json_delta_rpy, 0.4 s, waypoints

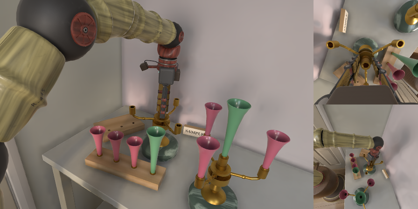R 663 28 189, -1 1 -100, -87 -49 1, 40. Base. Camera 40 -288 579, 77 43 -47, 51 -86 7

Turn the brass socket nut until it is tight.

{"arm": {"position": {"x": 0.2, "y": -0.5, "z": -0.5}, "rotation": {"roll": 0.1, "pitch": 0.0, "yaw": 48.6}}, "base": {"forward": 0.4, "left": 0.4, "turn_left": 0.0}}
